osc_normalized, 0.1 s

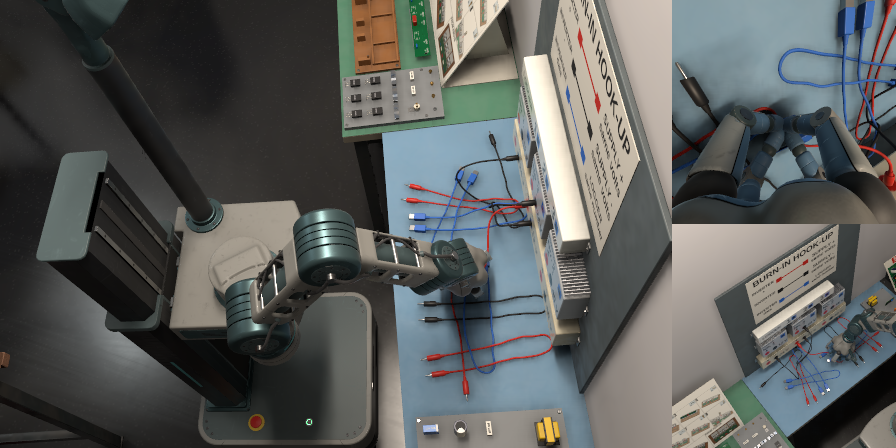R 518 30 23, 11 35 -93, 87 42 26, 6, tips 0 -13 154, 10 0 153, 0 12 153, -11 0 153. Base. Camera 469 -580 1377, -15 48 -87, 99 3 -16

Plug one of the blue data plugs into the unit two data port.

[0.000, 0.000, 0.000, 0.000, 0.000, 0.000, 1.00, 0.000, 0.000, 0.000, -0.008, 0.000, -0.002, 0.000, -0.008, 0.000, 0.008, 0.000, -0.001, 0.000, 0.000, 0.000]
